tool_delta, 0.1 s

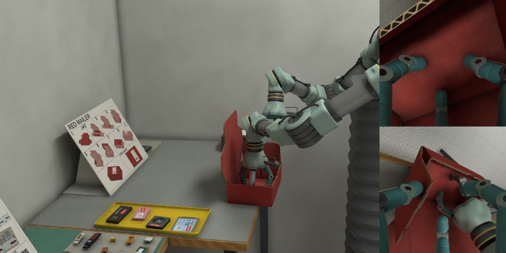R 277 586 1764, -12 91 -39, -27 -41 -87, 61, tips 0 -38 146, 33 20 147, -33 19 146. L 195 721 1655, 0 100 1, -29 1 -96, 59, tips 0 39 146, 28 -17 146, -34 -22 146. Base. Camera 1520, -1 28 96, 100 5 0

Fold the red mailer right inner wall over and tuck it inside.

R499501502500500500499t500501500i500500500m500500500 L501504510499501500499t500501501i500499500m501501501 B500500500
